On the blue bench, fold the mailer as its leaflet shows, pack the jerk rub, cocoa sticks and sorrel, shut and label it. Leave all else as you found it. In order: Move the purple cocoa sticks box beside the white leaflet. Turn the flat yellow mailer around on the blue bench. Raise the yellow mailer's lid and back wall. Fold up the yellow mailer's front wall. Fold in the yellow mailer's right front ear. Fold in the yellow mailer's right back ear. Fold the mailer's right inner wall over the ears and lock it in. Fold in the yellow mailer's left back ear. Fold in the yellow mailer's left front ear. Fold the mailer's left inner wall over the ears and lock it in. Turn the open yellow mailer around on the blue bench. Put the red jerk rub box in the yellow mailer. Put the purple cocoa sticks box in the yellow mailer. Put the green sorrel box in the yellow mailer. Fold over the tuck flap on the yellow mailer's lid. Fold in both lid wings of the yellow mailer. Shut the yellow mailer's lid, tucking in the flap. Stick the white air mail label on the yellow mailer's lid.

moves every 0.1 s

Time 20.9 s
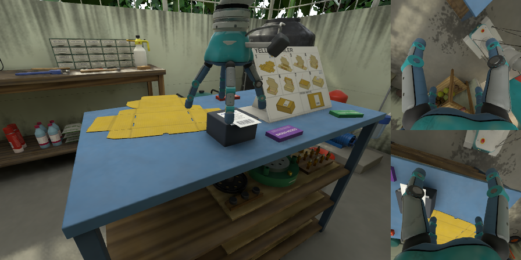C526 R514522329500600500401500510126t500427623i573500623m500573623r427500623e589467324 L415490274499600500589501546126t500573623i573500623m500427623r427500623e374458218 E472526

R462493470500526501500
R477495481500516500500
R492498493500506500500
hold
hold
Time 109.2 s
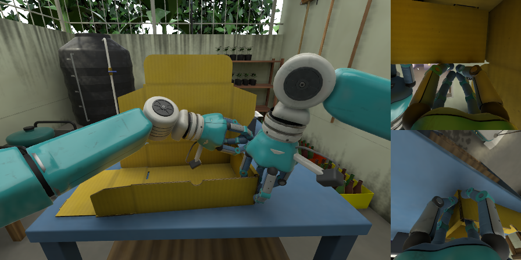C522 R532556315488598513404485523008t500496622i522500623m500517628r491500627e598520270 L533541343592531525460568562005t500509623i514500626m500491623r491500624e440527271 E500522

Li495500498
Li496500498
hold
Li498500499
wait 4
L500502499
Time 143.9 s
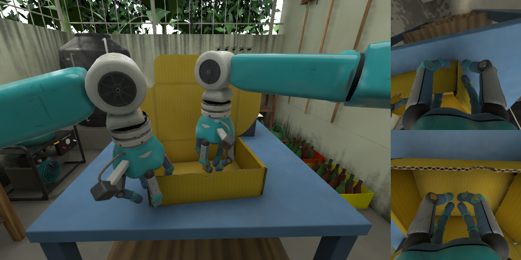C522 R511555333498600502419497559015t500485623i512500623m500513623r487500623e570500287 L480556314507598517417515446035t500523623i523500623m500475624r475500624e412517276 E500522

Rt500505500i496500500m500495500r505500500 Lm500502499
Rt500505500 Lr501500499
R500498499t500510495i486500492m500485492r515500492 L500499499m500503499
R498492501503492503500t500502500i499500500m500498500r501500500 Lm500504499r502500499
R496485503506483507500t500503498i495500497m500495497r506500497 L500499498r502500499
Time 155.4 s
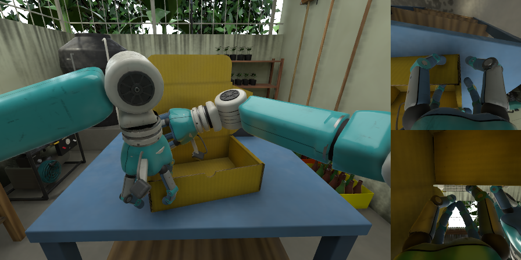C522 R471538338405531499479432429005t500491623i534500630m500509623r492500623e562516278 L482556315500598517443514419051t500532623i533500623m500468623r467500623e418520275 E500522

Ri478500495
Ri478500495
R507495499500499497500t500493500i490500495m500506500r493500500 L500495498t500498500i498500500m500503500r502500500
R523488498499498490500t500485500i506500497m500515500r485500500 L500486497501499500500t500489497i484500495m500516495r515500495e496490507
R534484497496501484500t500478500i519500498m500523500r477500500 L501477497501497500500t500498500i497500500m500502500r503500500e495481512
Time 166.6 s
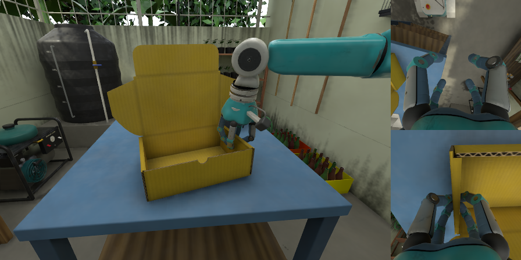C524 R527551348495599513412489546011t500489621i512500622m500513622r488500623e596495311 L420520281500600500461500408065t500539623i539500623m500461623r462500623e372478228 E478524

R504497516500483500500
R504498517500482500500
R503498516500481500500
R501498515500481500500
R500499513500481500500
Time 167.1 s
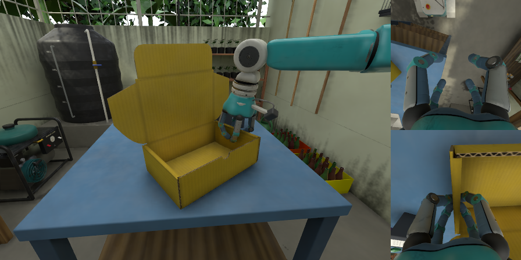C524 R528551358490599510401489511011t500489621i512500622m500513622r488500623e594493312 L420520281500600500461500408065t500539623i539500623m500461623r462500623e372478228 E478524

R500499513500481500500
R499498512500482500500
R498498511500482500500
R498498510500481500500
R497498509500481500500
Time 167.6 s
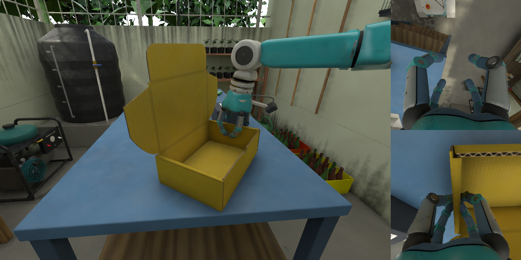C524 R527551365487599506403489477011t500489621i512500622m500513622r488500623e589492314 L420520281500600500461500408065t500539623i539500623m500461623r462500623e372478228 E478524

R496498508500481500500
R496498507500482500500
R495498505500482500500
R495498504500481500500
R495498503500481500500
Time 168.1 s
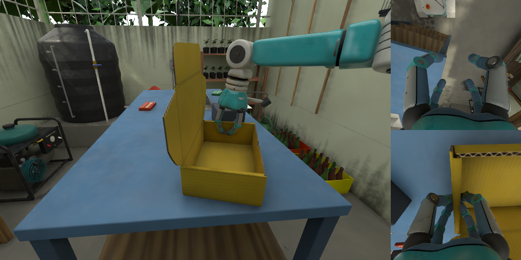C524 R525551368486599502415489448011t500489621i512500622m500513622r488500622e583491315 L420520281500600500461500408065t500539623i539500623m500461623r462500623e372478228 E478524

R495498502500482500500
R495499501500482500500
R495499500500482500500
R496500499501486500500
R496501499501490500500t500523483i463500466
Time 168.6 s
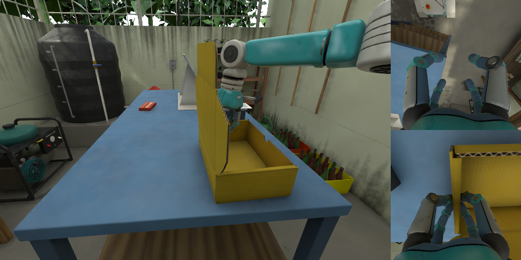C524 R522551369486599497439489422011t500489621i512500622m500513622r488500623e578491316 L420520281500600500461500408065t500539623i539500623m500461623r462500623e372478228 E478524

R498503499501494500500
R500504499
hold
hold
hold
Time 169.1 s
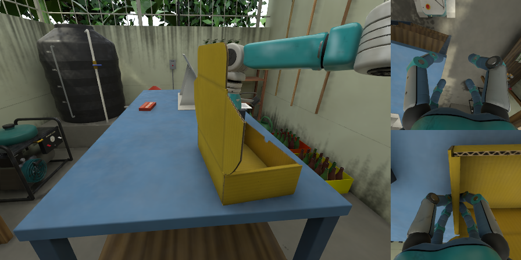C524 R521553369486599497443489419011t500489621i512500622m500513622r488500623e577492316 L420520281500600500461500408065t500539623i539500623m500461623r462500623e372478228 E478524

Rt500518488i470500476m500471478r531500476
Rt500506497i488500494m500489495r512500494
Rt500499500i501500500m500501500r499500500
R500499499t500498500i502500500m500502500r498500500
Rt500497500i503500500m500503500r497500500
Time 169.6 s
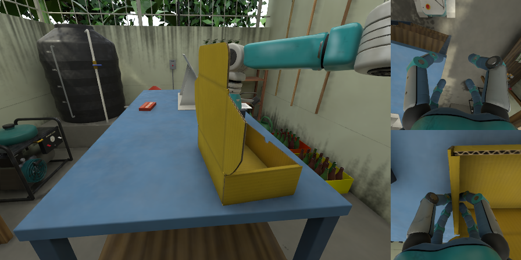C524 R521553369486599497443490419015t500486622i514500623m500514622r486500623e577492316 L420520281500600500461500408065t500539623i539500623m500461623r462500623e372478228 E478524

Rt500497500i504500500m500504500r496500500
Rt500486500i515500500m500514500r485500500
Rt500474500i526500499m500525500r473500499
Rt500479501i522500500m500522500r478500500
Rt500489501i513500500m500513500r487500500
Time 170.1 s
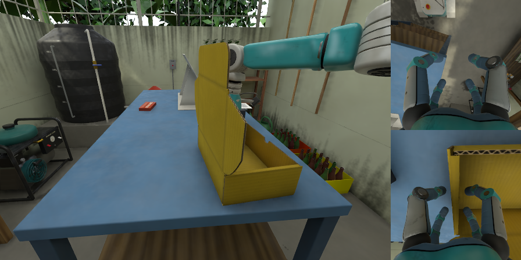C524 R521553369486599497443490419057t500464622i534500623m500534623r466500623e577492316 L420520281500600500461500408065t500539623i539500623m500461623r462500623e372478228 E478524

Rm500505500
hold
hold
hold
hold
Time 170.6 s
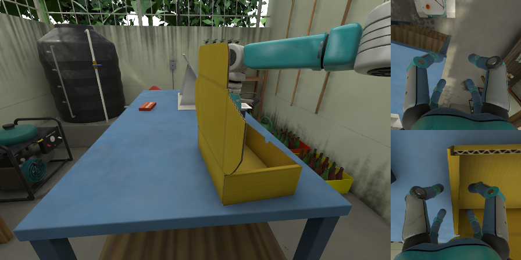C524 R521553369486599497443490419064t500462623i539500623m500539623r462500623e577492316 L420520281500600500461500408065t500539623i539500623m500461623r462500623e372478228 E478524

hold
R500497499
R500488499
R501478500e504487503
R501473500
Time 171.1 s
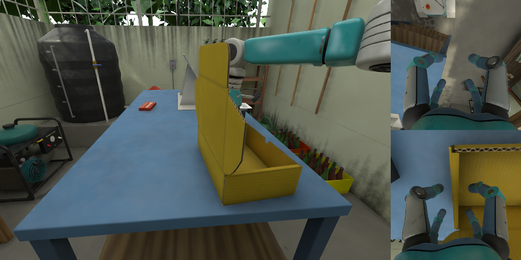C524 R521549369486599498443490419064t500462623i539500623m500539623r462500623e578489317 L420520281500600500461500408065t500539623i539500623m500461623r462500623e372478228 E478524

R500473499
R500473499
R500475499
R500483499
hold
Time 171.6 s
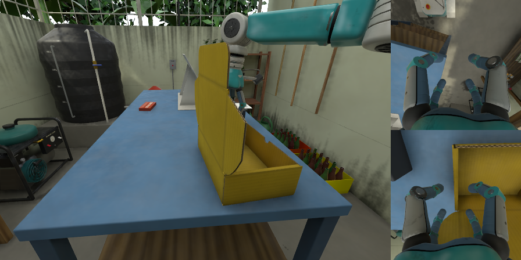C524 R521537369486599498443490418064t500462623i539500623m500539623r462500623e579484318 L420520281500600500461500408065t500539623i539500623m500461623r462500623e372478228 E478524

hold
hold
R500497499 L500496499
R500491499e499498499 L500491499e501496500
R501484499e498494498 L500484499e501490500
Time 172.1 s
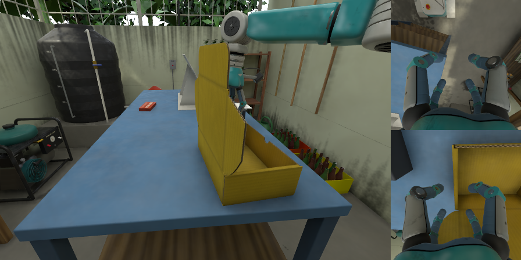C524 R521536369486599497443490418064t500462623i539500623m500539623r462500623e579484318 L420520281500600500461500408065t500539623i539500623m500461623r462500623e372478228 E478524

R501478499e498490497 L501478499e502485500
R500473499e497486498 L501473499e502481501
R500475499e497485498 L500475499e501482500
R500477499e498484498 L500477499e501482500
R500479499e498484498 L501479499e501482500
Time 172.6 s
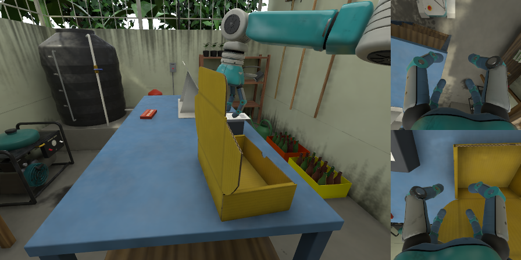C524 R521535369486599497443490418064t500462623i539500623m500539623r462500623e578488317 L420519281500600500461500408065t500539623i539500623m500461623r462500623e373480228 E478524

R500478499e498483499 L501478499e501481500
R501479499e499484499 L500479499e501482500
R501479499e499485499 L500480499e501483500
R501481499e498486499 L501481499e501484500
R500480499e498485499 L501480499e501484500
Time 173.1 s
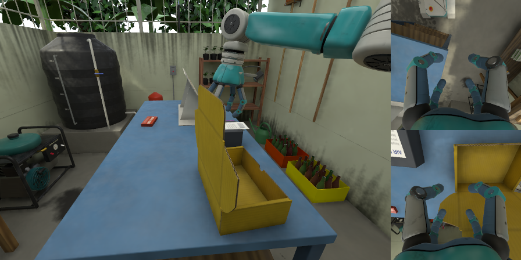C524 R521535369486599497443490418064t500462623i539500623m500539623r462500623e577489316 L420519281500600500461500408065t500539623i539500623m500461623r462500623e373480228 E478524

R500481499e497486498 L500481499e501485500
R500485499e497488498 L500485499e501486499
Re498495498
hold
hold
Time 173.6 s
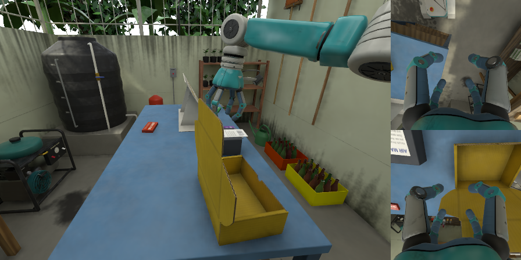C524 R521537369486599497443490418064t500462623i539500623m500539623r462500623e576493315 L420521282500600500461500408065t500539623i539500623m500461623r462500623e373483228 E478524

hold
hold
R504474500t500496500i503500500m500503500r496500500
R508452501t500488500i512500500m500511500r488500500
R510443501t500480500i520500500m500519500r480500500
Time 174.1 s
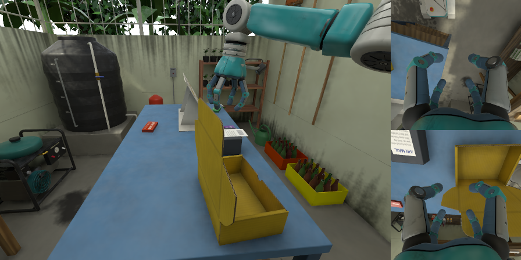C524 R523527370486599498443490418071t500458623i542500623m500542623r458500623e577488316 L420520282500600500461500408065t500539623i539500623m500461623r462500623e373483228 E478524

R509447498500502500500t500475500i526500500m500525500r475500500
R504458488500510499500t500477500i525500500m500525500r475500500e510480502
R498471477500518498500e516481501
R493484466499526497500t500493499e521484498
R490492459498531497500e518485498
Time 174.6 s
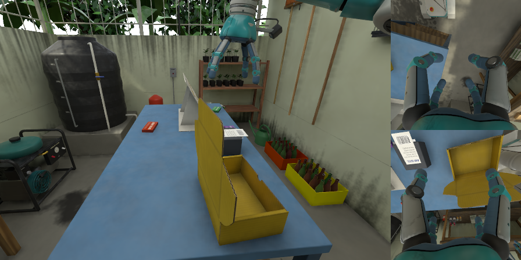C524 R524509361489599501425492435126t500428623i573500623m500572623r427500623e584477317 L420521282500600500461500408065t500539623i539500623m500461623r462500623e373483228 E478524

R488495456498534497500e513488498
R488495456498535497500e508487499
R488495456498535497500e503486500
R488495456498535497500e499485501
R487495456498534497500e494485501 Le500498500
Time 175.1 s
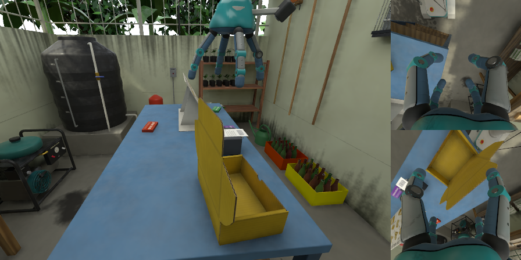C524 R518507340496600502401496486126t500427623i573500623m500573623r427500623e587470317 L420520282500600500461500408065t500539623i539500623m500461623r462500623e373483228 E478524

R489495459498532497500e490490502
R494497474498521498500e493496502 Le500502500
R498498491
hold
hold
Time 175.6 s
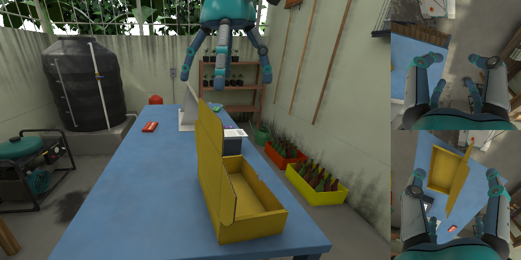C524 R514506326500600500403500523126t500427623i573500623m500573623r427500623e585467317 L420521282500600500461500408065t500539623i539500623m500461623r462500623e373483228 E478524

hold
B500500503
B499500509
B498500517
B497500524
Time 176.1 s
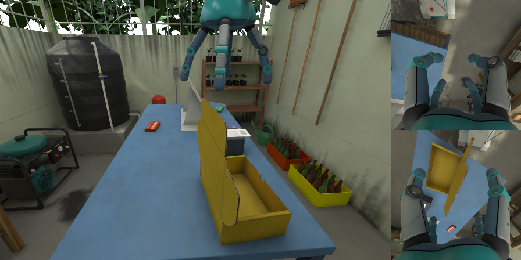C524 R514506326500600500403500523126t500427623i573500623m500573623r427500623e585467317 L420521281500600500461500408065t500539623i539500623m500461623r462500623e373483228 E478524

L500498497 B496501529
R499498499 B495502535
R499499500 B494503542
B493505549
R500499499 L500499499 B493506555
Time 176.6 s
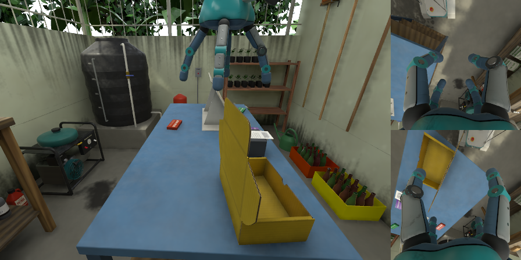C524 R514506327500600500403500523126t500427623i573500623m500573623r427500623e584467317 L420521281500600500461500408065t500539623i539500623m500461623r462500623e373483228 E478524

B492507563
L499499499 B491509570
B491511577
R499498499 B492512585
B492514591
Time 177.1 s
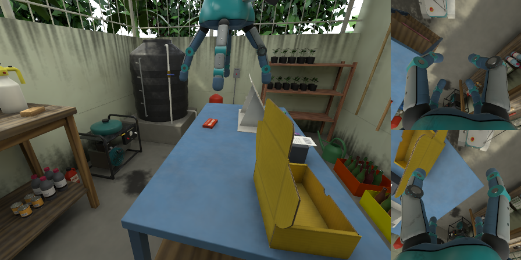C524 R514506326500600500403500523126t500427623i573500623m500573623r427500623e584467318 L420520281500600500461500408065t500539623i539500623m500461623r462500623e373483228 E478524

B491516594
R500499500 B491518596
L501498499 B491521599
B490523601
B489525602
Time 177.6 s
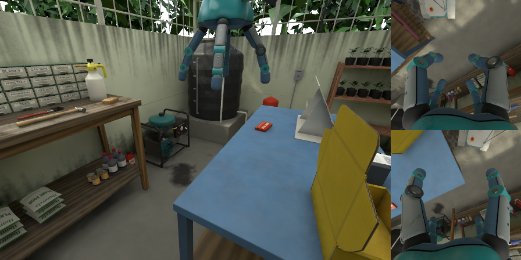C524 R513506326500600500403500523126t500427623i573500623m500573623r427500623e581467319 L420520281500600500461500408065t500539623i539500623m500461623r462500623e373483224 E478524

B489528607
L500499499 B489530607
B489533604
B489535603
B489538602
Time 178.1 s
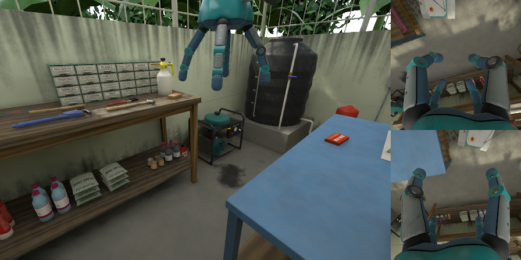C524 R513506326500600500403500523126t500427623i573500623m500573623r427500623e584467318 L420521281500600500461500408065t500539623i539500623m500461623r462500623e373483228 E478524

R499499500 B489541594
B489544592
B489547589
L499499500 B489550580
R501499500 B489553573
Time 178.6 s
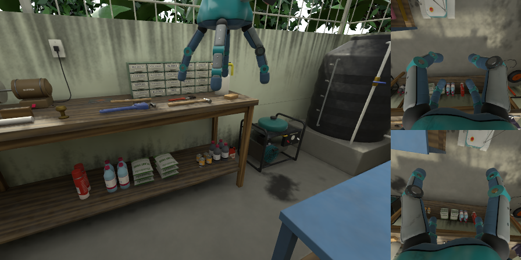C524 R513506326500600500403500523126t500427623i573500623m500573623r427500623e584467318 L420521281500600500461500408065t500539623i539500623m500461623r462500623e373483228 E478524

B489555573
B489557571
B490559569
B492560572
B495562567
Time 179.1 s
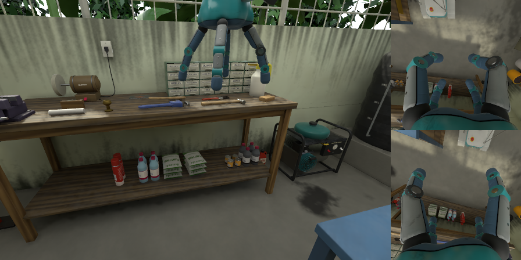C524 R513506326500600500403500523126t500427623i573500623m500573623r427500623e584467318 L420520281500600500461500408065t500539623i539500623m500461623r462500623e373483228 E478524

B497564562
B500565557
B502566550
B506568522
R500500501 L500500502 B507569488
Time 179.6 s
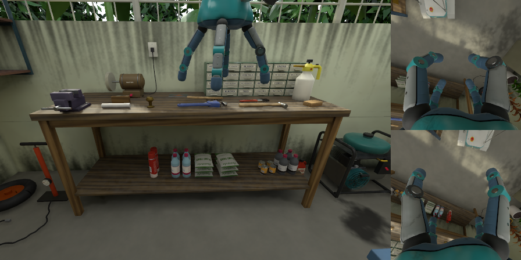C523 R513506326500600500403500523126t500427623i573500623m500573623r427500623e584467319 L419521281500600500461500408065t500539623i539500623m500461623r462500623e373483228 E478524

R506500501 L505498502
hold
L501497496500500500500
hold
L497500501
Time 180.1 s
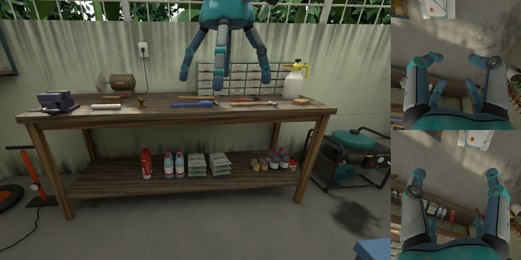C523 R514506326500600500403500523126t500427623i573500623m500573623r427500623e585467318 L420520281500600500461500408065t500539623i539500623m500461623r462500623e373483228 E478524

hold
hold
hold
hold
hold
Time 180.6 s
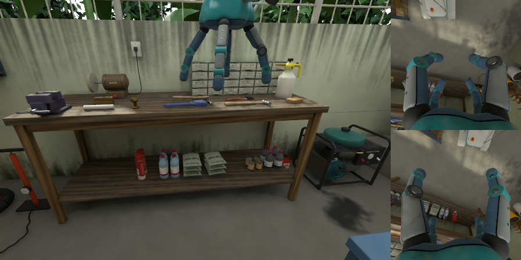C524 R514506326500600500403500523126t500427623i573500623m500573623r427500623e584467317 L420520281500600500461500408065t500539623i539500623m500461623r462500623e373483228 E478524

R498499499 L498500499 B502500498
R499499501 B505501481
B509501478
L504497500 B515500479
R499499500 B519500473
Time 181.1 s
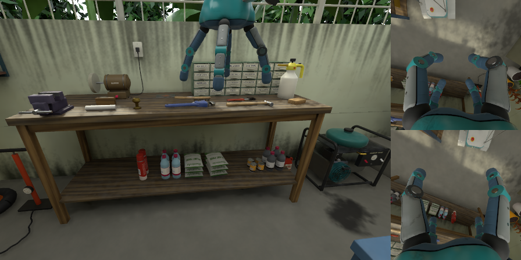C524 R514506327500600500403500523126t500427623i573500623m500573623r427500623e584467318 L420520281500600500461500408065t500539623i539500623m500461623r462500623e373483228 E478524

B523499471
B526498467
B529497464
B532495464
B536494464
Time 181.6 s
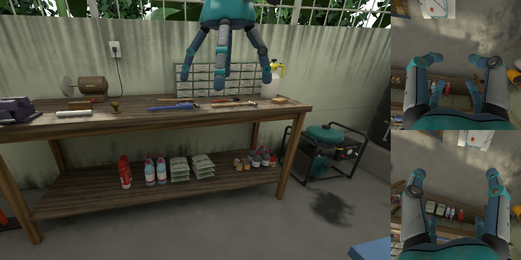C523 R514506327500600500403500523126t500427623i573500623m500573623r427500623e586467318 L420520282500600500461500408065t500539623i539500623m500461623r462500623e373483233 E478524

B540493466
B543492468
B547491470
B550490473
B553489471
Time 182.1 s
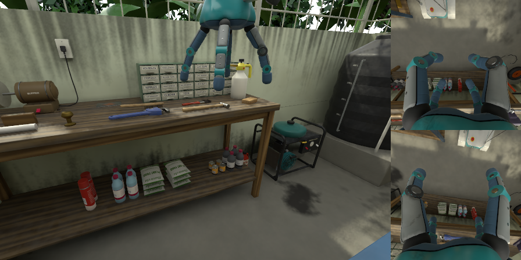C524 R514506327500600500403500523126t500427623i573500623m500573623r427500623e585467318 L420520282500600500461500408065t500539623i539500623m500461623r462500623e373483229 E478524

B555489468
L501499500 B558488466
B561487465
B564486462
B566485459
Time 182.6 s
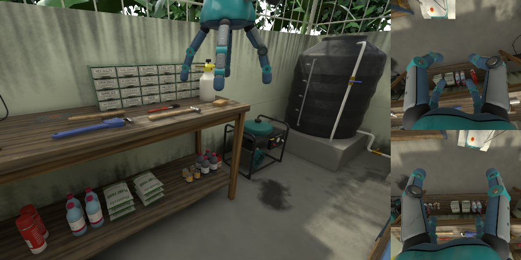C524 R514506327500600500403500523126t500427623i573500623m500573623r427500623e585467318 L420520282500600500461500408065t500539623i539500623m500461623r462500623e373483229 E478524

B568483457
B570482457
R501499500 B573481456
B575480453
L501499501 B577479451
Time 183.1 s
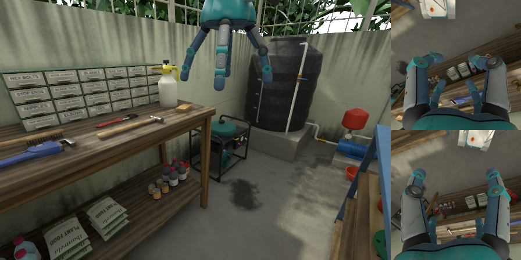C524 R514506326500600500403500523126t500427623i573500623m500573623r427500623e585467317 L420520282500600500461500408065t500539623i539500623m500461623r462500623e373483229 E478524

B579478451
B581477451
B581476450
B581475449
B581474451
